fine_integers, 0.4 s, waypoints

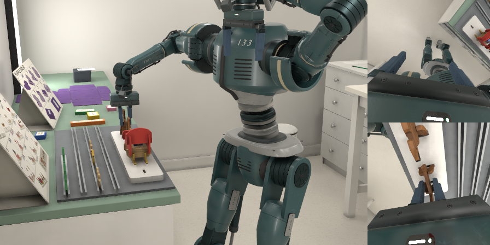R 213 -504 86, -1 0 -100, 91 -41 -1, 22. L 237 166 431, 0 0 -100, 0 -100 0, 110. Base. Camera 1205 1122 620, -60 -75 -27, -78 62 -1
21283,-50431,8575,-26310,-17112,76,2179,23669,16555,43083,31391,18,2,11000,0,0,0

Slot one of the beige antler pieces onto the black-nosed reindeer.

21278,-50420,10491,-26311,-17049,-2,2179,23662,16566,43095,31389,18,4,11000,-10,-7,0
